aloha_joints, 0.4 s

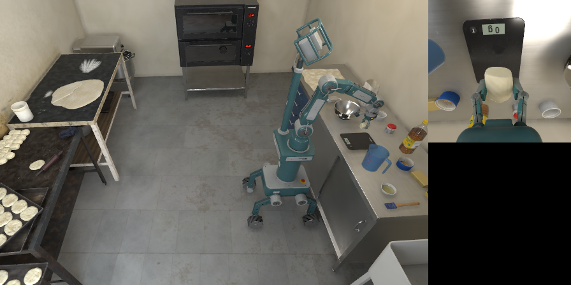R joints 6 4 111 0 65 -8, 426 -42 274, 1 0 -100, -4 100 0, 39. Base. Camera -663 -1375 1457, 2 71 -70, 100 -3 0
[0.105, 0.067, 1.930, 0.002, 1.130, -0.144, 0.56, 0.000, 0.000, 0.000]

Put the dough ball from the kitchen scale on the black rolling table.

[0.029, -0.122, 1.970, -0.003, 1.283, -0.038, 0.55, 0.000, 0.000, 0.000]
